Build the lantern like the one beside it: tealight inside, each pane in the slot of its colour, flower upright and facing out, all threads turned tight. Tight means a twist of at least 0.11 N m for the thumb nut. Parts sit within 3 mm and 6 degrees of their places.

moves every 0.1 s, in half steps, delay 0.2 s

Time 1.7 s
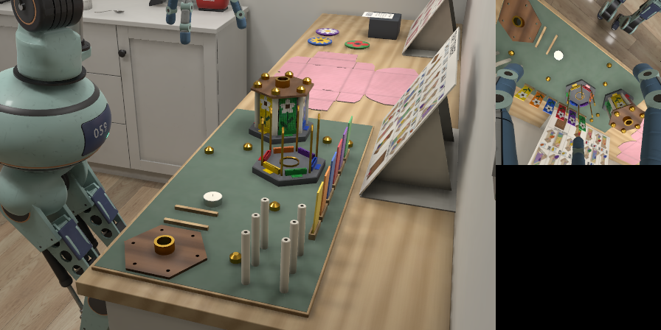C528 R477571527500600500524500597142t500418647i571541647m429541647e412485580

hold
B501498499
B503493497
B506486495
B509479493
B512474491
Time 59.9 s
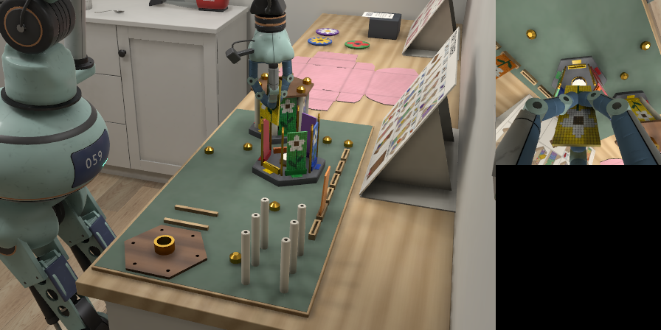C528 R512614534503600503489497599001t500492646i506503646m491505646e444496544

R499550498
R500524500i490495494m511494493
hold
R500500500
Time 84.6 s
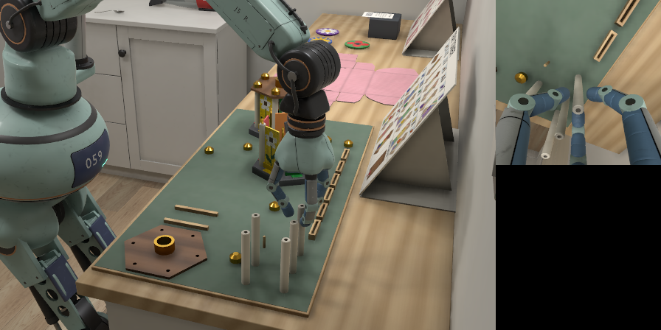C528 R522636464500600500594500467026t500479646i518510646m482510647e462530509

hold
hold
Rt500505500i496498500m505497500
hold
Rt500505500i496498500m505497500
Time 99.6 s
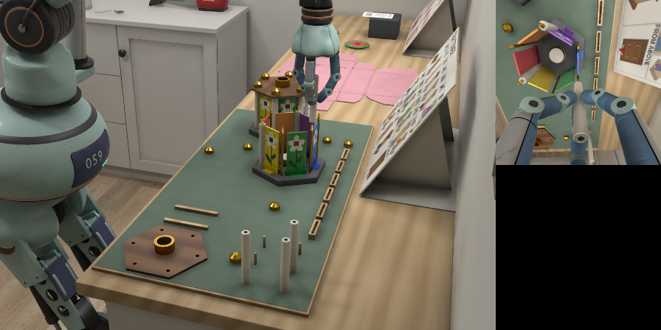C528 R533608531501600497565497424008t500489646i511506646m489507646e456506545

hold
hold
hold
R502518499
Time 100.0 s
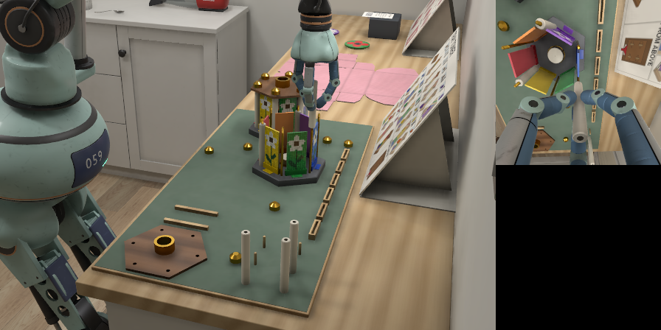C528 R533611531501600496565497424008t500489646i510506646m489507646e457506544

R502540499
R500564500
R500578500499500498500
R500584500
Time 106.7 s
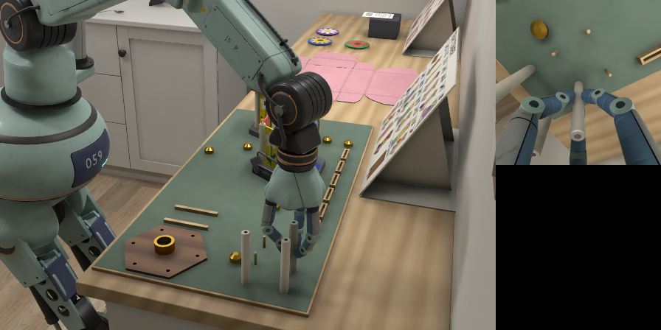C528 R518642451500600500598500518010t500487647i511506648m488507648e461537502

hold
hold
R500480500
R500458500
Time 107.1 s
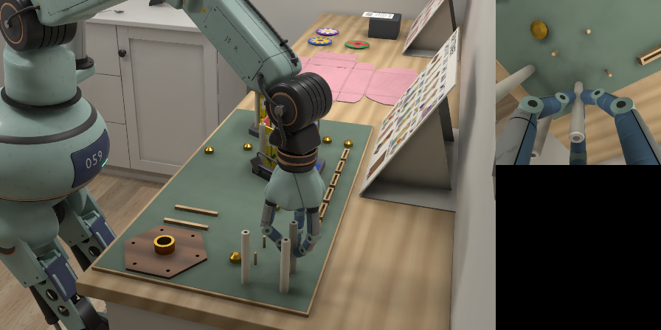C528 R518642451500600500598500518008t500488646i510506647m489506647e461537502

R500446507
R500444519
R499446548
R500448575
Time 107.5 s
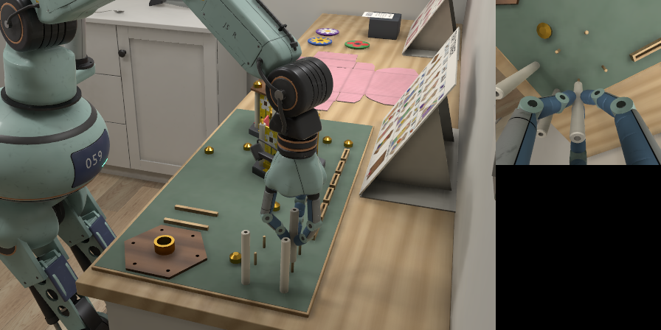C528 R518635452500600499598500518008t500488646i510506647m489506647e459533503

R499454593
R500458597
R500464597
R499464600
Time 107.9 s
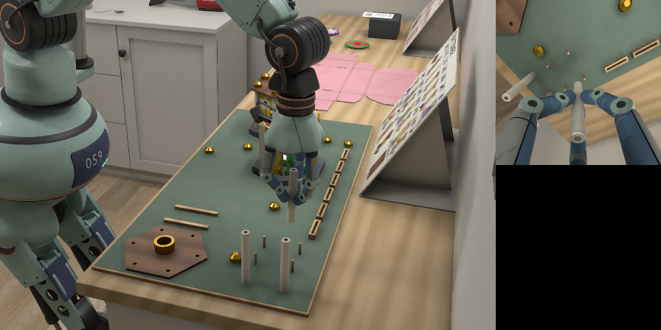C528 R518624466500600499598500518008t500488646i510506647m489506647e456520513

R499464600
R500464602
R499466600
R499466600
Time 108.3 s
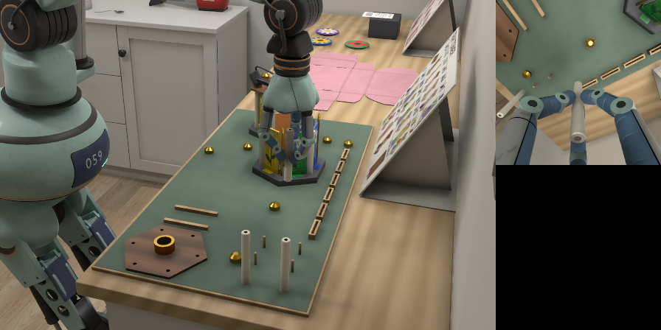C528 R518616487500600499598500518008t500488646i510506647m489506647e452508525

R500466602
R501468599
R500476594
R500486585
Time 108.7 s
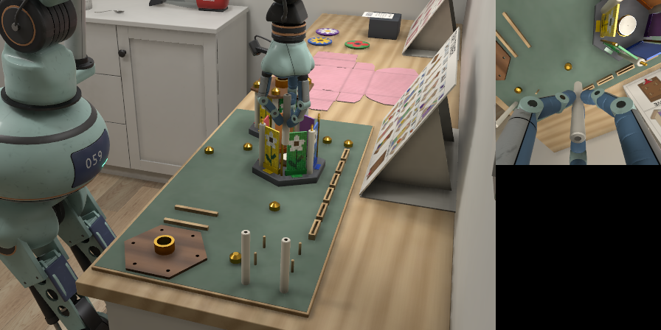C528 R518608509500600499598500518008t500488646i510506647m489506647e448501536

R500504557
R500516531
R500514512
hold
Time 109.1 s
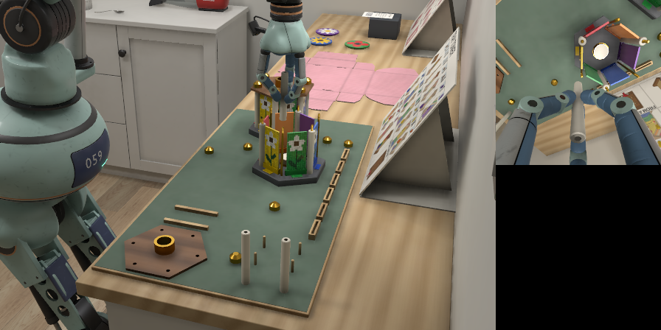C528 R518605527500600499598500518008t500488646i510506647m489506647e445497543

hold
hold
R501508497499500498500
R502516499
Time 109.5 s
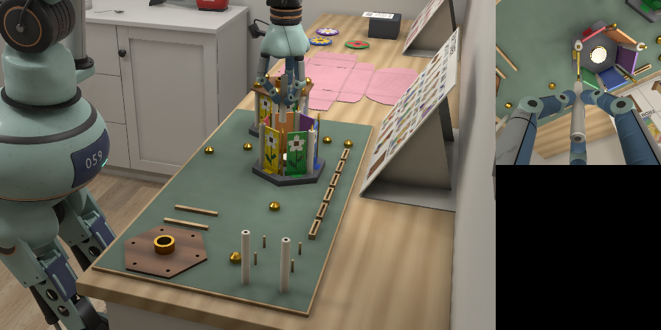C528 R518607528500600499598500518008t500488646i510506647m489506647e446498543

R500520500499500498500
R500518500
R500510500
hold
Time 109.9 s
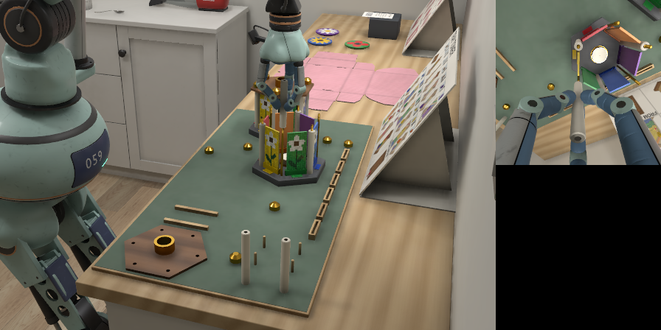C528 R518610528501600499598499518008t500488646i510506647m489506647e447498543

hold
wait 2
R500518500
R500540500
R500564500
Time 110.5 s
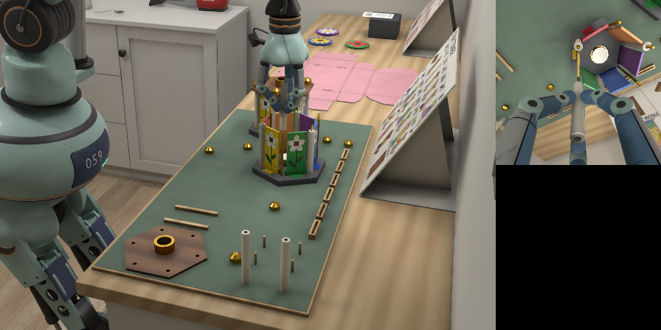C528 R518611528501600499598499518008t500488646i510506647m489506647e447499543

R500580500
R500584500
R500578500t500508497i488495494m512493493
R499562498
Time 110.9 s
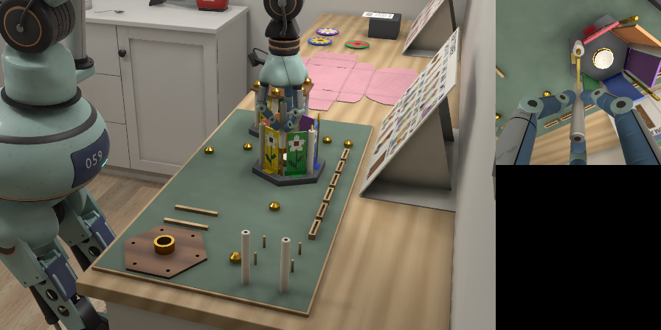C528 R518624528501600499598500518008t500488646i510506647m489506647e453504542

R499540498t500506498i491496496m509494495
R500520500t500502499i497498499m503498499
Rt500499500i501500500m499501500
Rt500497500i503501500m497502500
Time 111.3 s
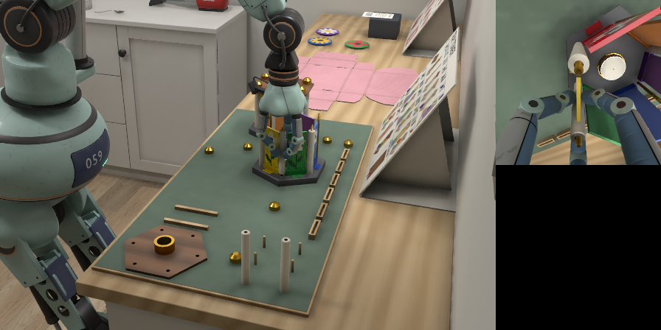C528 R518637528501600499598499518009t500488647i510506647m489506647e460510541

Rt500496499i504502499m496502499
hold
Rt500498500m498501500
hold
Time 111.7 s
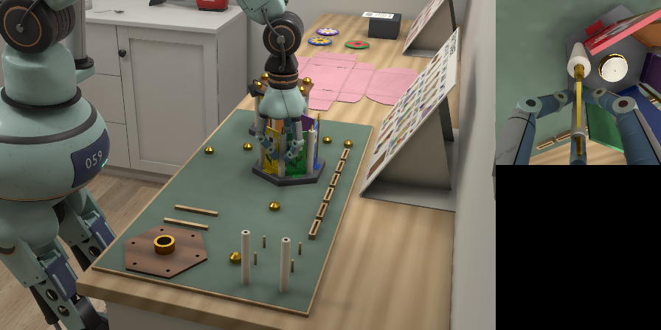C528 R518638528501600499598499518015t500485646i513507647m486508647e460511541

hold
Rt500499500
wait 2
R500476500
R500448500
R498420501
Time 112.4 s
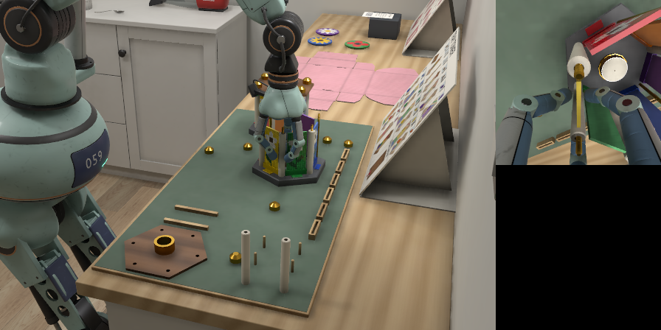C528 R518638528501600499598499518019t500482646i515509646m484509647e460511541

R499400498t500497500i503502500m497502500
R498396494
R497406483
R490436454
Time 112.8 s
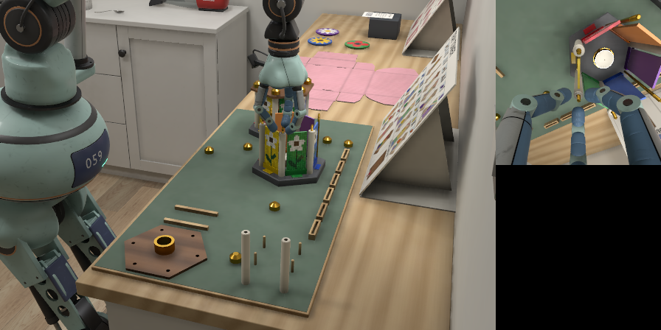C528 R518619528501600498598499518023t500480646i516509646m483509647e452503542

R482474424
R480498401
R478510393
R476516390501500502500
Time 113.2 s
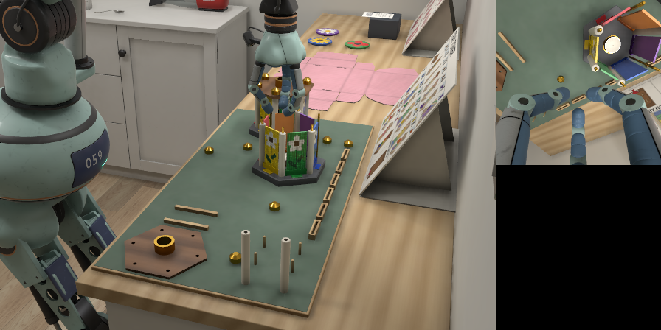C528 R514608513501600499598499518026t500479646i518510646m482510647e445498538

R474516388
R474516388
R476516390
R476516390
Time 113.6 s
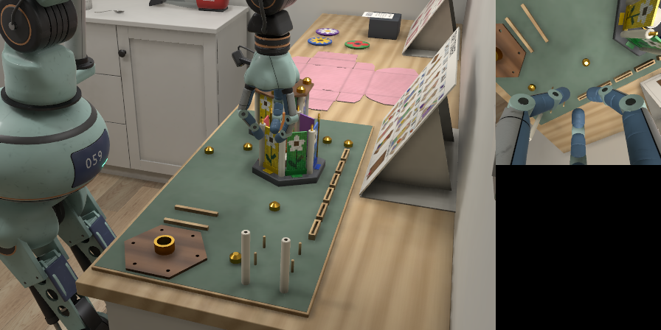C528 R509611492500600500598500518026t500479646i518510646m481511647e445501530

R476516390
R476516390498500501500
R477518392
R477524396
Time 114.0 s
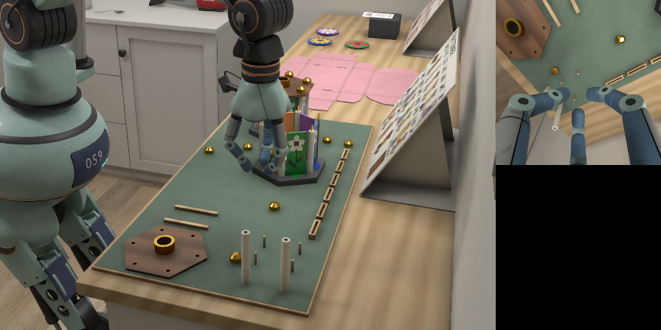C528 R504614468500600500598500518026t500479646i518510646m481511647e446507518

R479530407
R484534434
R492534465
R499522487
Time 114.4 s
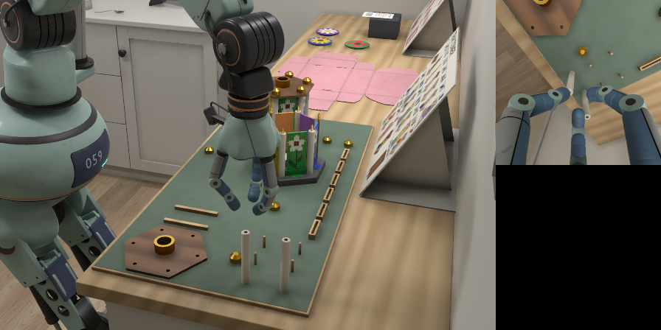C528 R499620447500600500598500518026t500479646i518510646m481511647e447516506

hold
hold
hold
hold
R498518501
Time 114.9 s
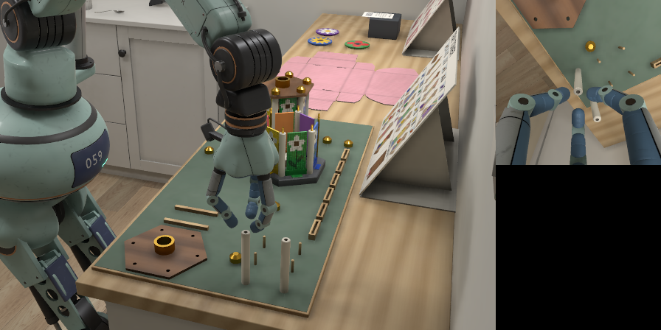C528 R498624444500600500598500518026t500479646i518510646m481511647e448520502

R497540502
R498562501
R500574500
R500566500
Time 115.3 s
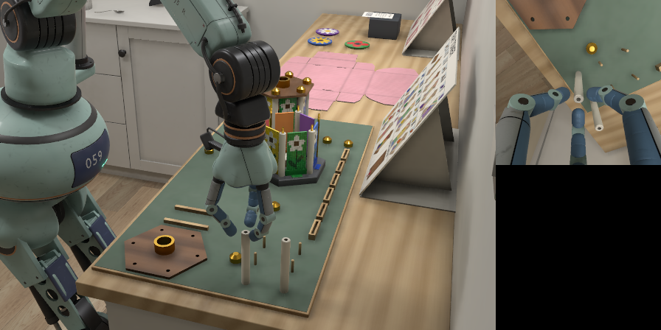C528 R498630444500600500598500518026t500479646i518510646m481511647e449522501

R500544500
R500520500
R500508500
hold
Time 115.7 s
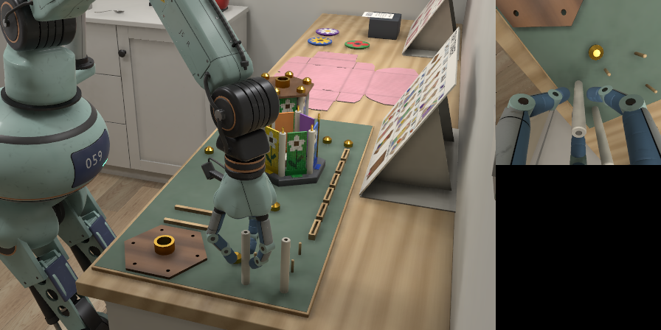C528 R498642444500600500598500518026t500479646i518510646m481511647e451528498

Rt500504500i496498500m505498500
hold
Rt500504500i496498500m505497500
Rt500504500i496498500m505497500
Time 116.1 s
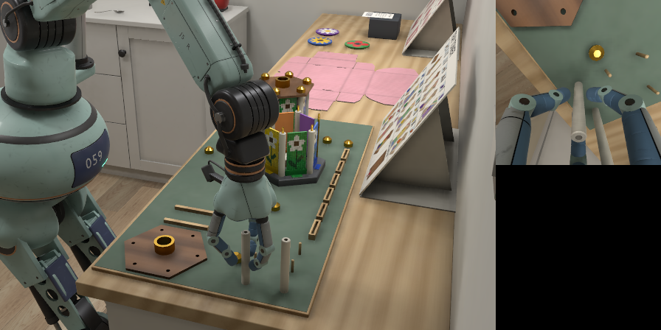C528 R498642444500600500598500518022t500481646i516510646m484510647e452529498

Rt500504500i496498500m505497500
Rt500504500i496497500m505497500
Rt500504500i496497500m503498499
Rt500502499i497498498m504497498
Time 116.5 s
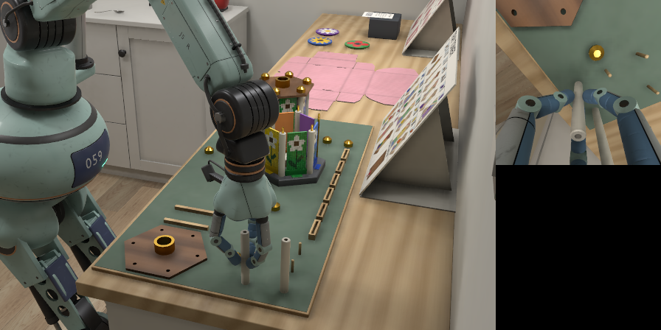C528 R498642444500600500598500518012t500486646i512507647m489507647e452529498

Rt500505497i493496495m508495495
Rt500508495i489494493m512493492
hold
Rm511494494
Rm509494494
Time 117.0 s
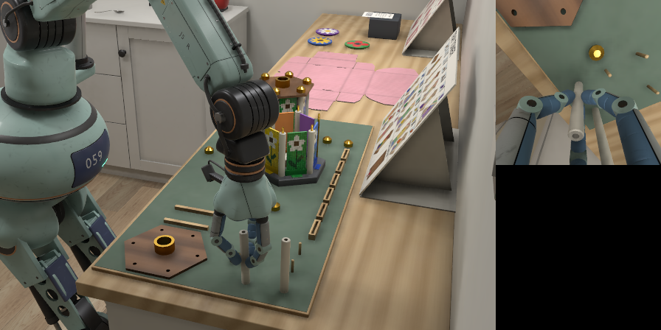C528 R498642444500600500598500518009t500487646i511506646m490506646e452529498

hold
hold
R500476500
R501454502
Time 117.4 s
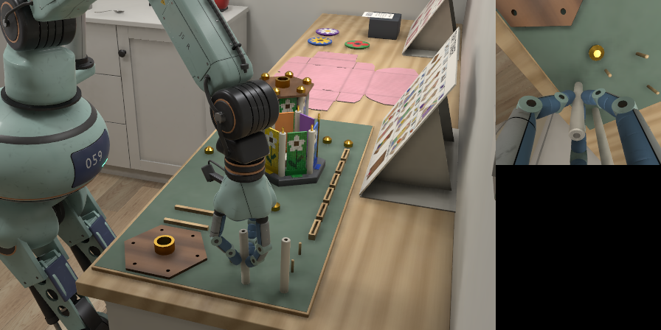C528 R498642444500600500598500518008t500487646i511506646m491506646e452529498

R504444510
R508446523
R519450552m509493495
R531456580
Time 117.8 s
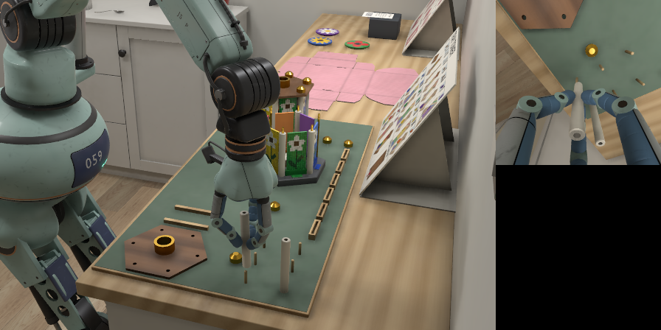C528 R499633446500600499598500518008t500487646i511506646m491506646e450524500

R538462597
R540468600
R540472600
R540474600
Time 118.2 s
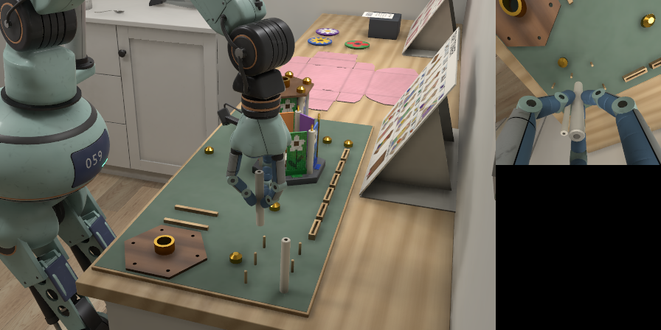C528 R505623463500600499598500518008t500487646i511506646m490506646e450515511

R538474601
R538474601
R540474600
R540474600
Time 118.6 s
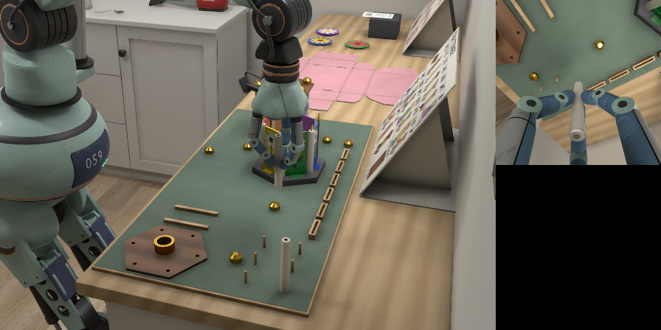C528 R514618485500600499598500518008t500487646i511506646m490506646e451509522

R540474600
R539474603
R538474601
R540472600
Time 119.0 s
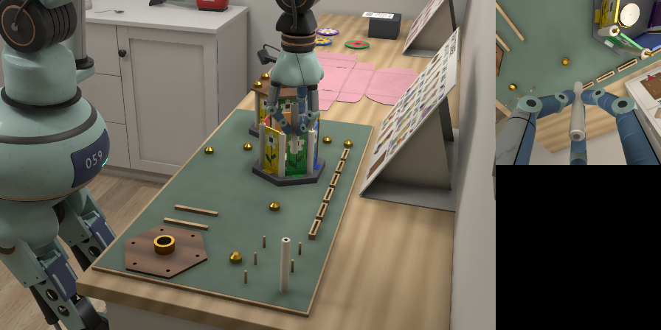C528 R523612507500600499598500518008t500487646i511506646m490506646e452505533

R540474600
R540476600t500508496m509492494
R539482599
R534494587
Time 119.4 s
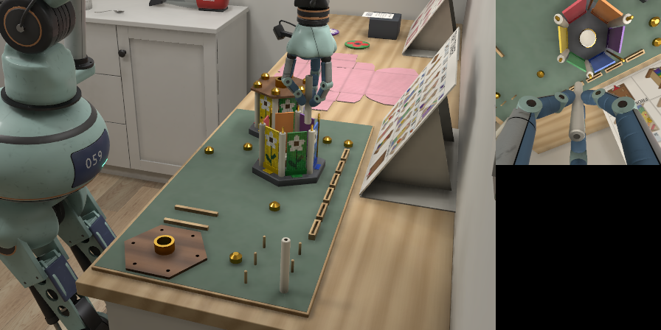C528 R531606529500600499598500518008t500487646i511506646m490506646e454505542

R524510561
R514520534
R505514511
hold
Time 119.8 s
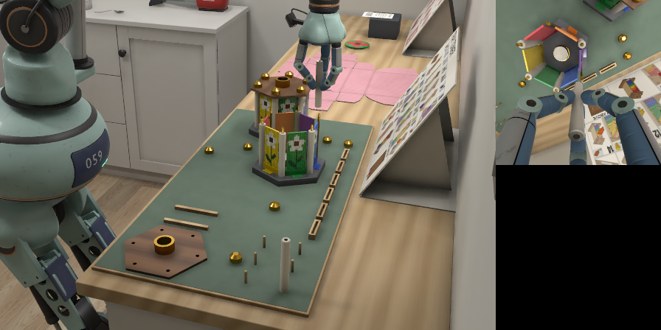C528 R538606545500600499598500518008t500487646i510506646m490505646e458507549

R500500500502500499500i491494495m509493495
hold
hold
R503508498501500502500
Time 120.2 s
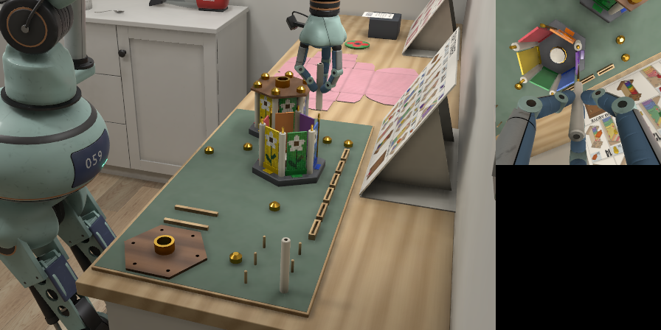C528 R538607546500600500598500518008t500487646i511506646m490505646e459508550

R505516497500498504500
R503518498
R500516500
R500510500
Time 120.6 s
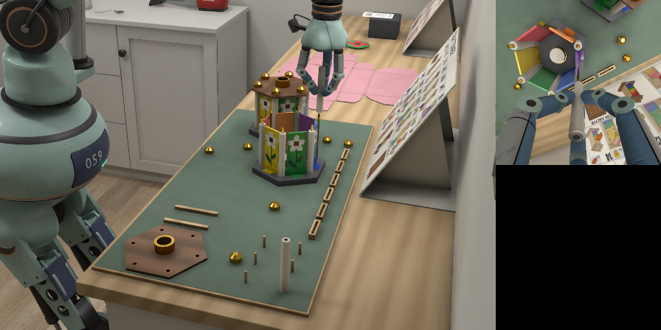C528 R539610545498600500598502519008t500487646i511506646m490505647e461510549

hold
hold
hold
R500518500
R500538500
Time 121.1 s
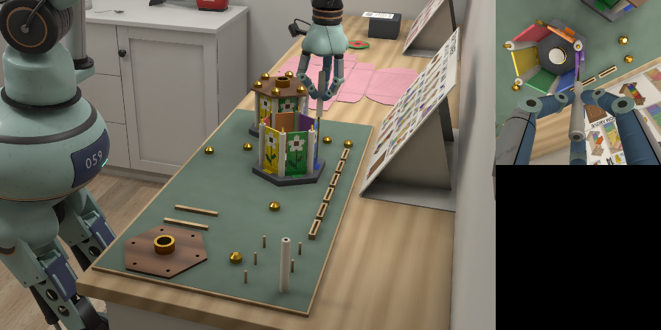C528 R539611545498600500598502519008t500487646i511506646m490505647e462511549

R500562500
R500580500
R500584500
R500578500
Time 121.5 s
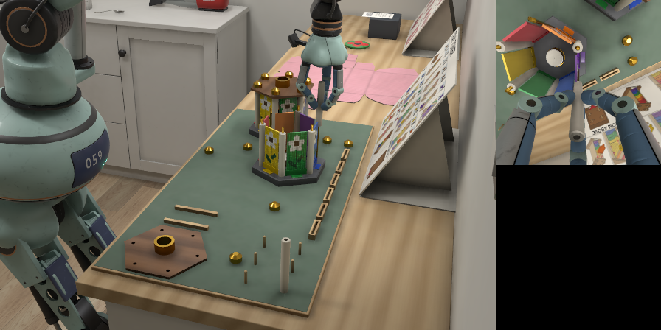C528 R539619545498600500598502519008t500487646i511506646m490505647e464514549

R500562500
R500542500t500507497i493496496m507495496
R499520498t500502499i498499499m502498499
R500506500t500499500i501501500m499501500
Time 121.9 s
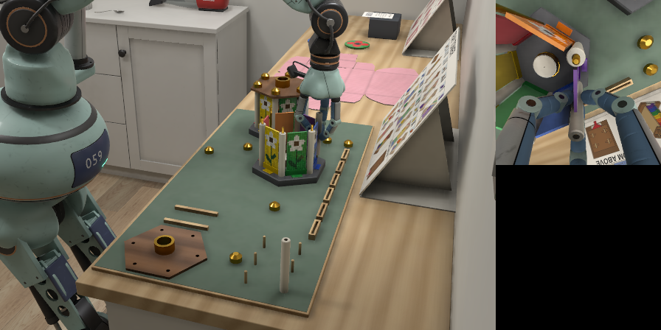C528 R539636546498600500598502519008t500487646i511506646m490505646e470521549

R500500500t500497500i503502500m497502500
Rt500497500
Rm498501500
Ri501501500m497502500
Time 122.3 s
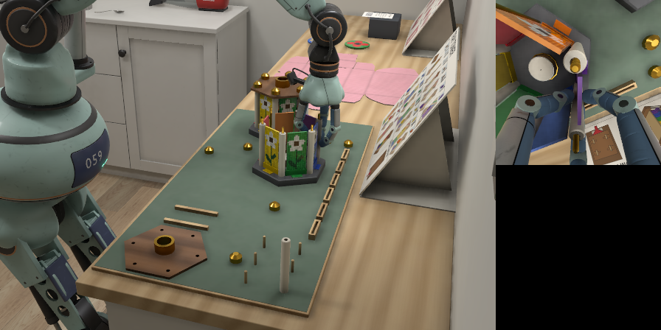C528 R539638546498600500598502519012t500485646i512507646m489507647e471522549

Ri501501500
Rm498501500
hold
Ri501501500
hold
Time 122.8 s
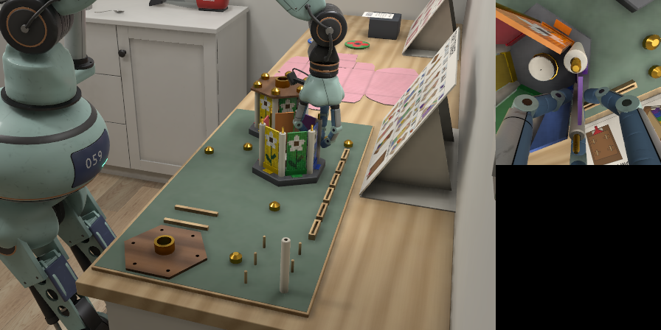C528 R539638545498600500598502519019t500483646i515509646m485509647e471522549

hold
R500478500
R500452500
R500422500
R499406498t500496500i503501500m497502500
R496404490
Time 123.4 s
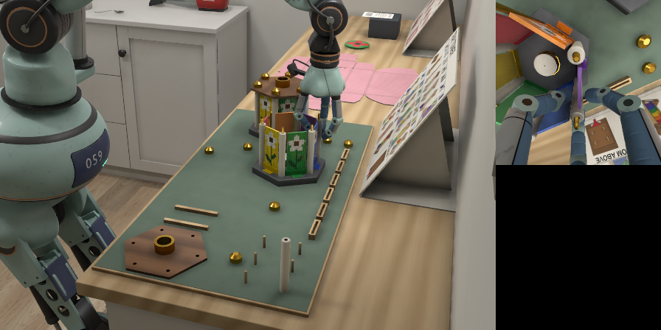C528 R539631545498600500598502519019t500483646i515509646m485509647e469520549

R493418474
R488448444
R483480416
R478498398
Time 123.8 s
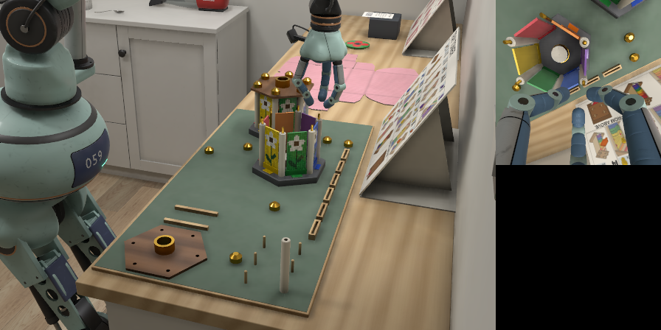C528 R538612541499600500598501519026t500479646i518510646m482510647e462511548

R476506395
R475508393
R475510393
R476508395499502498500
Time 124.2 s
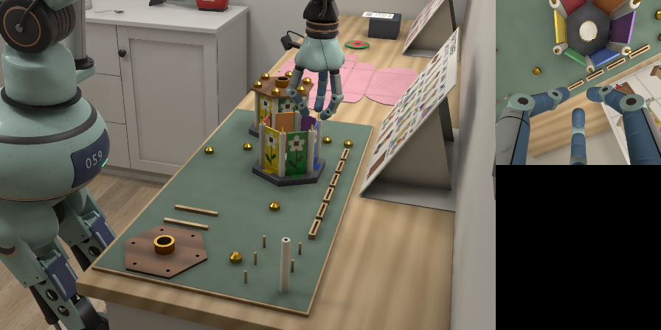C528 R533612520498600500598501519026t500479646i518510646m482511647e459509540

R475508393
R476508395
R475508393
R475508393
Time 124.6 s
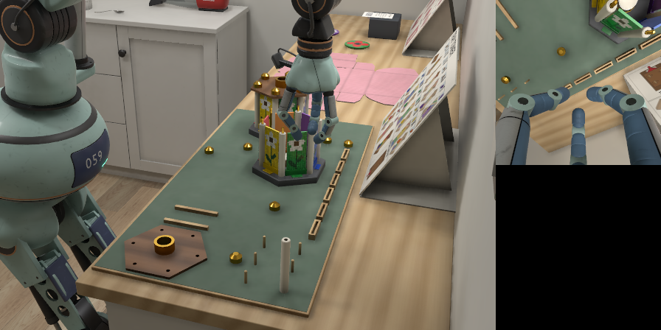C528 R527614497499600500598501518026t500479646i518510646m482511647e457511530

R476508395
R476508395
R476508395
R477510392499500498500
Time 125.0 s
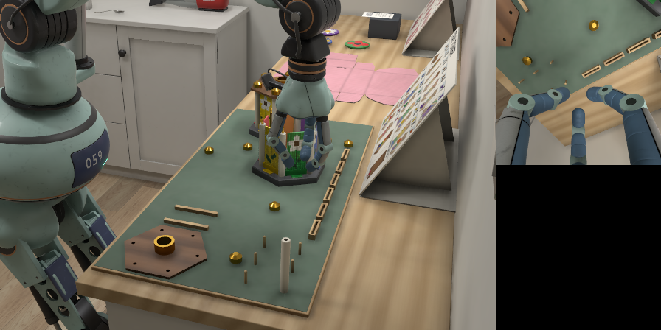C528 R522615474499600501598501518026t500479646i518510646m482511647e456516519

R476512395
R476516399497500499500
R479522411
R487530438
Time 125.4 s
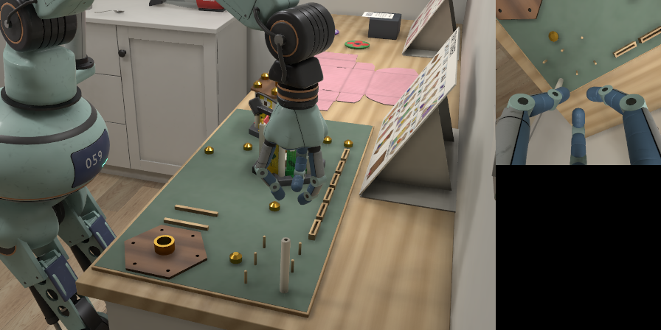C528 R516618450500600501598500518026t500479646i518510646m482511647e456524506

R494532468
R497520488
hold
hold
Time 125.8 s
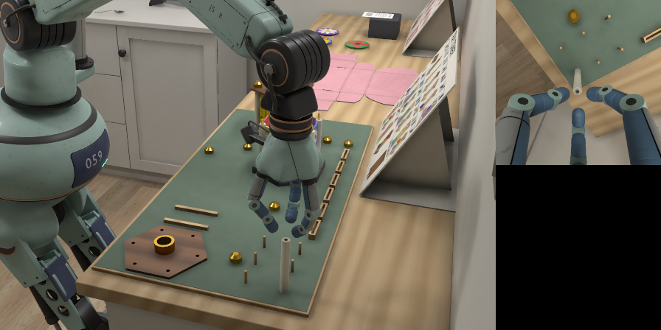C528 R514624439500600500598500518026t500479646i518510646m482511647e456534498

hold
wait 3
R501500502
hold
hold
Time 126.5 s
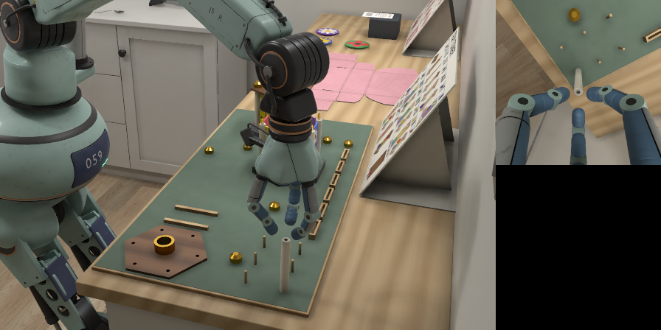C528 R514624439500600500598500518026t500479646i518510646m482511647e456534498

hold
R500518500
R499540498
R499562498
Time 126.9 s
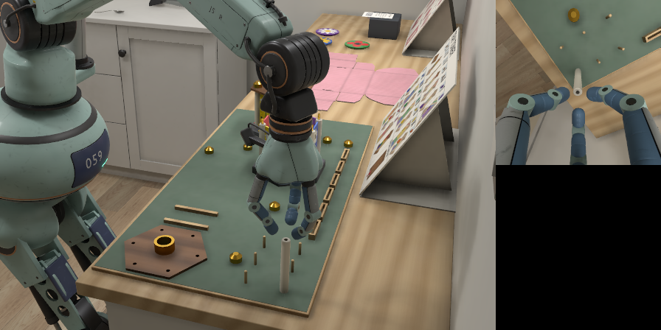C528 R514624439500600499598500518026t500479646i518510646m482511647e456534498

R498574501
R500564500
R500546500
R500522500
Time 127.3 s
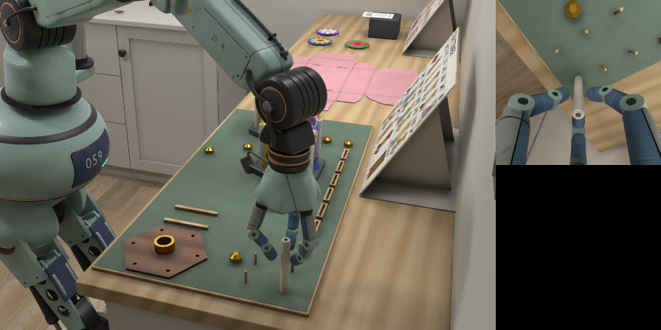C528 R514638439500600500598500518026t500479646i518510646m482511647e457540497

hold
hold
Rt500504500i497498500m504497500
hold
Rt500504500i497498500m505497500
